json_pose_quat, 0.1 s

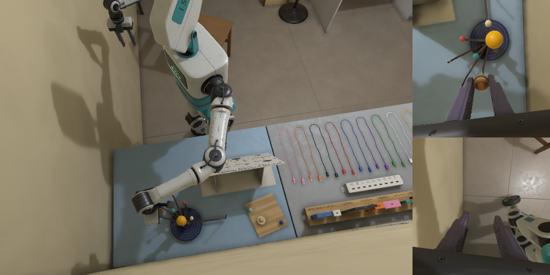R 240 -460 301, 0 0 -100, -87 49 0, 52. L 537 491 282, -1 -1 -100, 40 92 -1, 29. Base. Camera 393 752 1395, -18 -37 -91, -85 53 -5
{"right": {"position": [0.240, -0.460, 0.301], "rotation": [0.000, -0.505, 0.863, 0.000], "gripper": 0.052}, "left": {"position": [0.537, 0.491, 0.282], "rotation": [0.003, -0.203, -0.979, 0.005], "gripper": 0.029}, "base": [0.000, 0.000, 0.000]}

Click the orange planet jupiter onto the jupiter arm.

{"left": {"position": [0.552, 0.485, 0.241], "rotation": [0.001, -0.213, -0.977, 0.003], "gripper": 0.000}}
